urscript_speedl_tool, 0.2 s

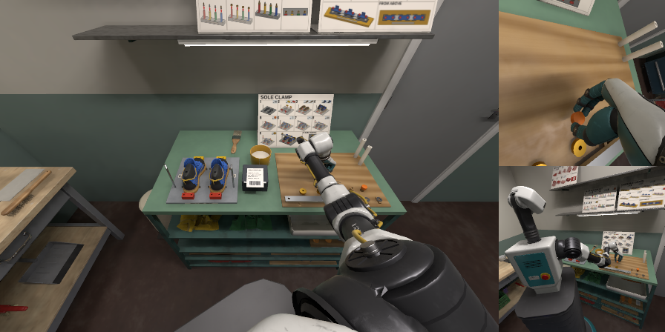R 323 652 588, -8 96 -25, 73 23 65, 17, tips 15 30 124, 24 61 126, 6 62 125, -10 43 56, -22 42 51. Base. Head -30 45. Camera 710, 0 71 71, 100 0 0

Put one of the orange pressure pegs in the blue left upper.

speedl(in_tool([0.248, -0.111, -0.035, 0.05, -0.28, -1.35]), a=5)
rq_move(251)
set_thumb([0.000, 0.000, 0.000])
set_index([0.000, 0.000, 0.000])
set_middle([0.000, 0.000, 0.000])
set_ring([0.000, 0.000, 0.000])
set_little([0.000, 0.000, 0.000])
set_base([0.000, 0.000, 0.00])
set_head([0.00, 0.00])
